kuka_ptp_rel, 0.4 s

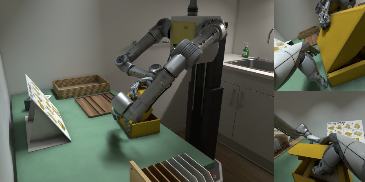R joints 49 24 -94 117 -25 -78 138, 485 140 963, 31 66 -68, 95 -14 30, 81, tips 11 4 133, 25 99 135, 7 104 135, -11 108 131. L joints 73 42 -121 55 -2 63 70, 622 185 864, -27 -14 -95, 5 99 -16, 104, tips 9 10 133, 25 -112 135, 7 -112 135, -12 -113 131. Torso joints 802. Base. Camera 1070 1127 1396, -46 -83 -33, -88 48 0

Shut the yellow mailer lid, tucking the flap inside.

R: PTP_REL {A1 1.32, A2 -1.29, A3 0.27, A4 5.78, A5 2.01, A6 -6.34, A7 -2.14}
R: GRIP(80.3)
